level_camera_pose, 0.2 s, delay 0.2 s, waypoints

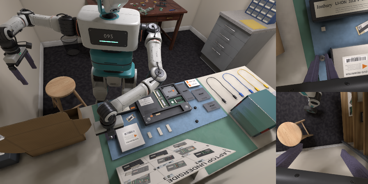R -600 654 618, 0 100 0, 10 0 -100, 128. L -78 747 286, 0 100 0, 93 0 37, 19. Base. Camera 1631, 7 77 63, 100 -9 0
R350664405500600500510500400128 L481687322500600500593500537019 B500500500

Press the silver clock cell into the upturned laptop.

R350663405500600500511500401128 L481687321501600500593500537012
